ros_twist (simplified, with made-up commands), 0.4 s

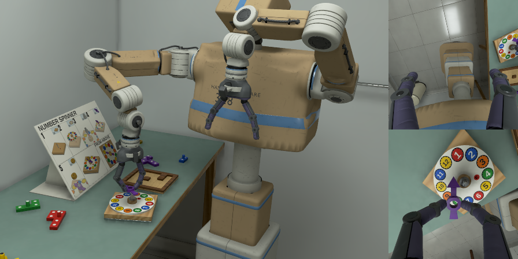R 305 -296 110, 1 0 -100, -90 43 -1, 23, tips 0 -19 146, 0 20 147. L 281 41 372, 0 0 -100, 0 -100 0, 126, tips 0 75 146, 0 -74 147. Base. Camera 1313 449 723, -85 -43 -31, -47 88 5

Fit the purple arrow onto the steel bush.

right_twist: {linear: {x: -0.072, y: -0.033, z: -0.021}, angular: {x: -0.01, y: 0.00, z: 0.02}}
right_gripper: {position: 0.008}
right_thumb: {thumb_x: 0.000, thumb_y: 0.000, thumb_z: 0.000}
right_index: {index_x: 0.000, index_y: 0.000, index_z: 0.000}
left_twist: {linear: {x: 0.000, y: 0.000, z: 0.000}, angular: {x: 0.00, y: 0.00, z: 0.00}}
left_gripper: {position: 0.126}
left_thumb: {thumb_x: 0.000, thumb_y: 0.000, thumb_z: 0.000}
left_index: {index_x: 0.000, index_y: 0.000, index_z: 0.000}
cmd_vel: {linear: {x: 0.000, y: 0.000}, angular: {z: 0.000}}
